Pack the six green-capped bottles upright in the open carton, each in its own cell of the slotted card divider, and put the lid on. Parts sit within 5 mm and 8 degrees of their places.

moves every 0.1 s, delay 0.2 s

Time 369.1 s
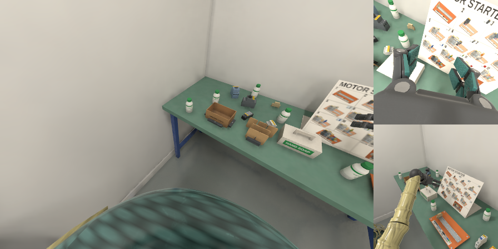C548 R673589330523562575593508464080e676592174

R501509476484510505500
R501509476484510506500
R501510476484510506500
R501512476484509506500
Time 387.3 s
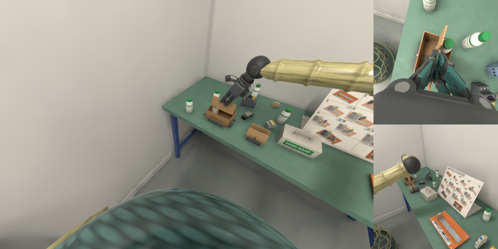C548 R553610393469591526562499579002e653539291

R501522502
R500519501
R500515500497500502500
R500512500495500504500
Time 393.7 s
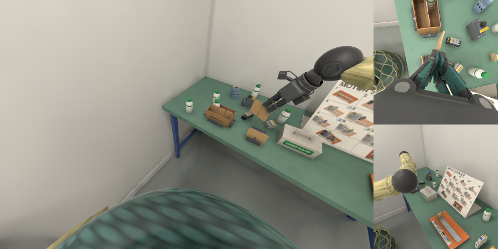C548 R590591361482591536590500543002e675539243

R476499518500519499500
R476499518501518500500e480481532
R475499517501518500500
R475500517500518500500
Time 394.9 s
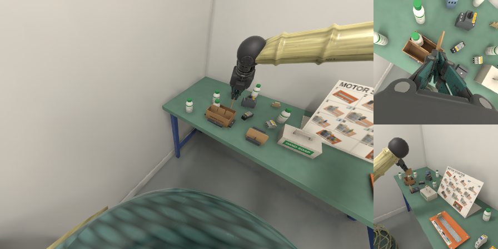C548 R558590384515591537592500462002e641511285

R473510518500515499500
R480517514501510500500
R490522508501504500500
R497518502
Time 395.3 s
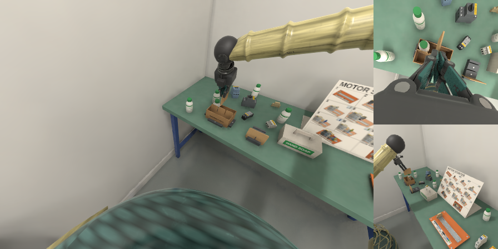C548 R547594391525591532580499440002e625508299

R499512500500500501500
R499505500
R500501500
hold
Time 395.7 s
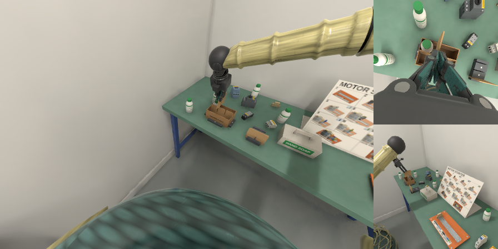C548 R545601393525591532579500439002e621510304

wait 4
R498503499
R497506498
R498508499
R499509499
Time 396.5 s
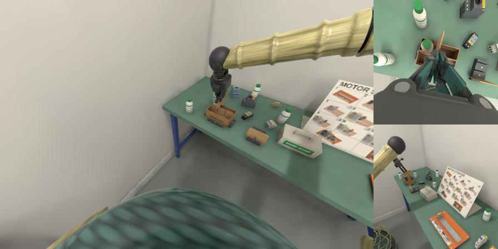C548 R545601393524591532579500439002e621511304

R499511499
R497514499
R496515500
R497515501
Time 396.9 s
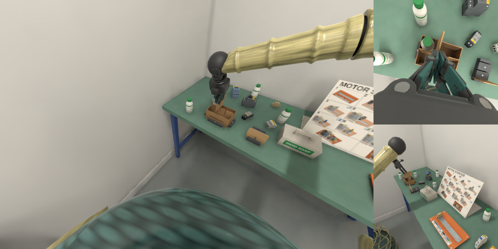C548 R544605392525591532579500439002e621512306

R497513502
R497512502
R498516501
R499520500
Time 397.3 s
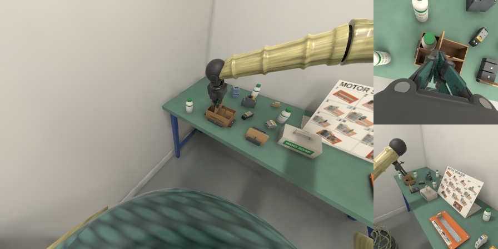C548 R543612392525591532579500439002e619515309

R500519500
R500516500
R500509500
hold
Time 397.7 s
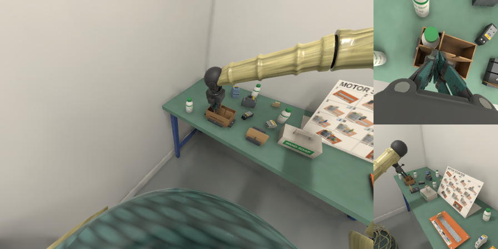C548 R542620393525591532579500439002e618518311

hold
R500500500
hold
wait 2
R500500500500500500512
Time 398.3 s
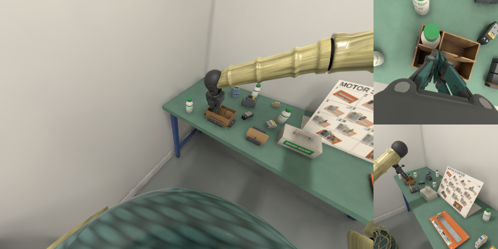C548 R542622393525591532579500439002e618519312

hold
hold
hold
R499496500
R500487500
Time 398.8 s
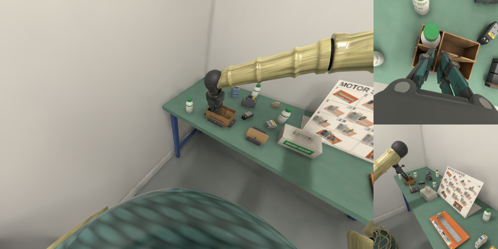C548 R542622393524591532579500439018e618519312

R502477498500499500500
R506469494500494500500
R510469490500488500508
R515477486500484500500
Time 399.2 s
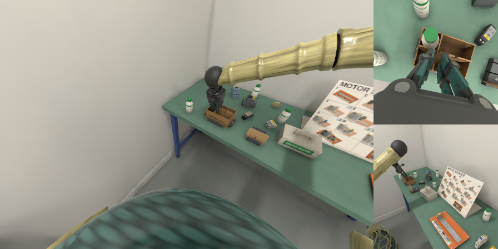C548 R543617392524591532580500439018e619516310

R518486484500482500500
R520492482500481500500
R520495481500481500500
R520497481500481500500
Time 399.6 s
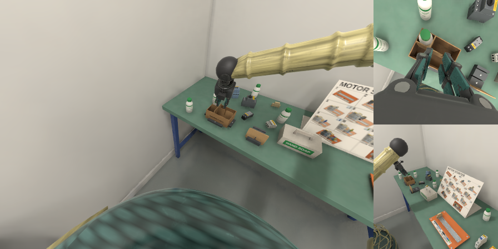C548 R549606387517591537591500459026e631513298

R521499482499481500500
R521500481499482500500
R520500481500482500500
R520500481500481500500e531519468
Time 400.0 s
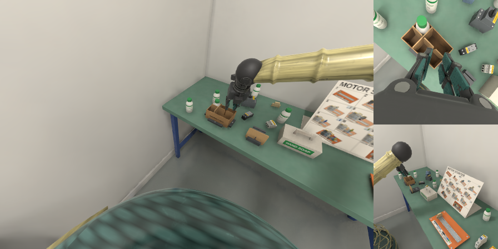C548 R558605379505591541599500487026e646517285

R521500481500481500500e530521467
R521501480499481500500e526520467
R521500481499482500500e524520467
R520499481500482500500
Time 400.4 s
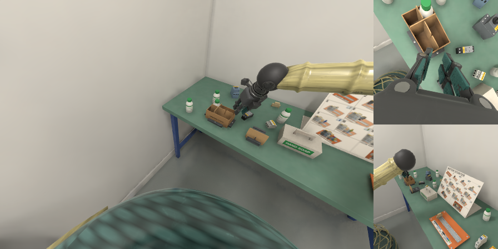C548 R567605370494591541599500516026e659525270

R520500481500481500500
R520500481500481500500
R520500481500481500500
R520500481499481500500
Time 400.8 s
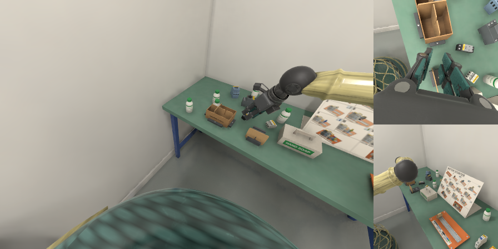C548 R577605362483591537590500543026e670534255

R521501480499481500500
R522503479500482500500
R522507479500484500500
R520513481500490499500
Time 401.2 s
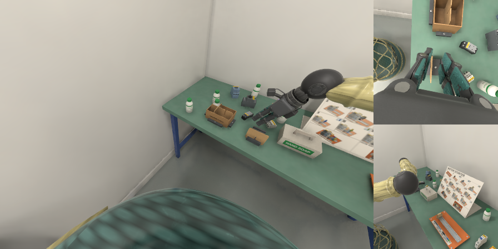C548 R586605353473591530574500567026e676543242

R514516487500495499500
R506514494
R501510499499500500500
hold
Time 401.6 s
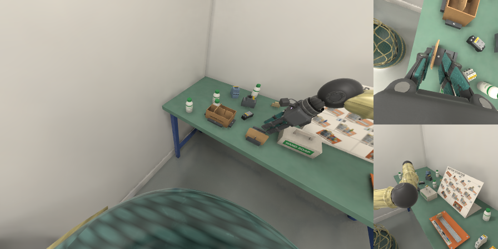C548 R595610345468591526562499578026e680551231

R499500500
hold
hold
R499506501
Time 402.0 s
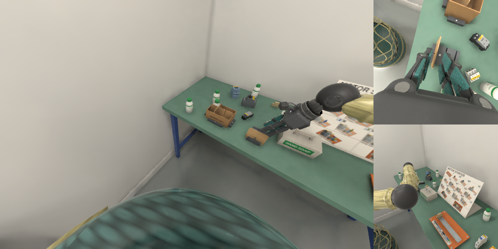C548 R595613345468591525562500578026e680552231

R499513501500499500500
R499517500
R500517500
R500513500
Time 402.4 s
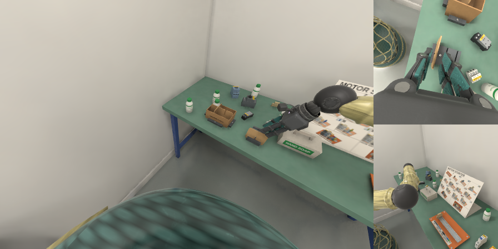C548 R595614345468591525562500579026e681552231

R499507500
R499503500
hold
R500500500
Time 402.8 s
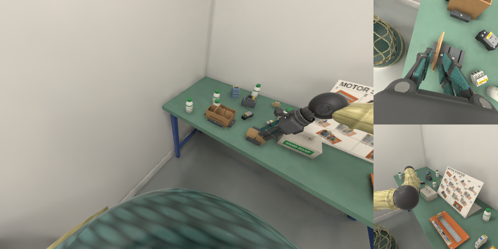C548 R595621345468591525561500579026e681554232

R500500500500500500474
hold
hold
hold
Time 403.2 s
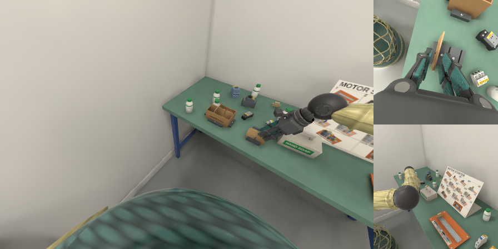C548 R595621345468591525561500579025e681554232

R499498500
R499490500e500502500
R500479500e499496498
R500467500500502500500e498490496
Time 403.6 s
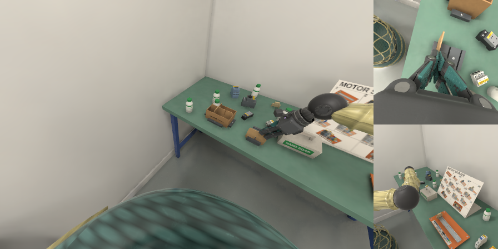C548 R595621345468591525561500579002e681554232

R498457501500505500500e497486497
R496460503500511500500e496484499
R495467505500516500500e495484503
R492473508500518500500
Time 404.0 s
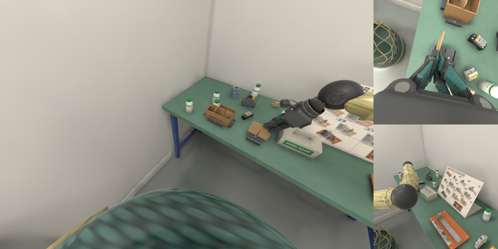C548 R595608345469591527564500577002e680550230

R488477511500518500500
R485482514500518499500
R483486516500518500500
R482490517500518500500
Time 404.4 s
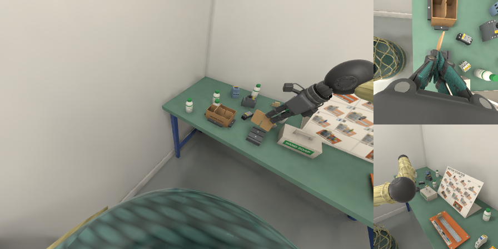C548 R591595348476591533582500558002e678542233

R481493518500518500500
R480496519500518500500
R480498519500518500500
R480499519501518500500
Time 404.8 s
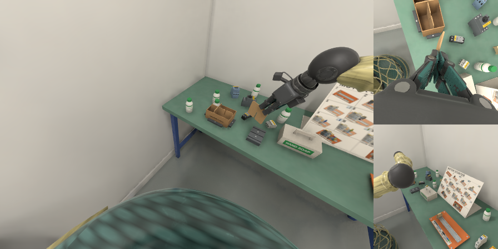C548 R585590355485591538593500536002e671531244

R481500519501518499500
R480500518500518499500
R480500518500518500500e475482532
R480500519501518500500
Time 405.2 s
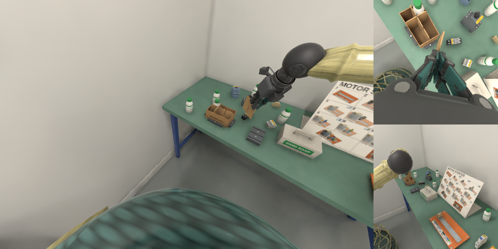C548 R575590364498591541600500506002e662520258

R480500519500517500500
R480499518500518500500
R480500518500518500500
R480501518500518500500
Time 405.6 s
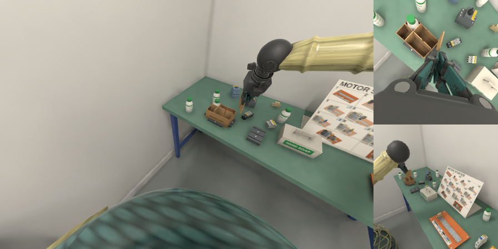C548 R566590372509591539598500479002e650511272

R480503518501518500500
R479506519501517499500
R479510519500515500500
R484518515500510500500
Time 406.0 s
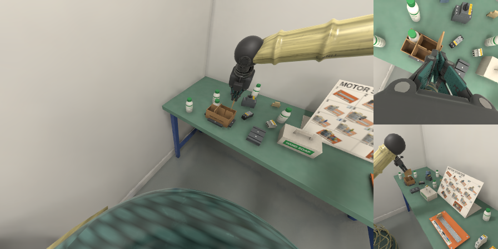C548 R558590380519592535588500452002e635505285

R491522508500505500500e489508519
R497518503
R500512501
R500505500
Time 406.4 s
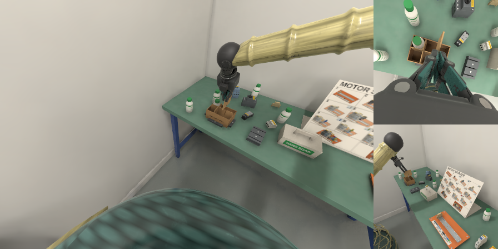C548 R551598387525592531579499439002e625505297

R499501499
hold
hold
hold
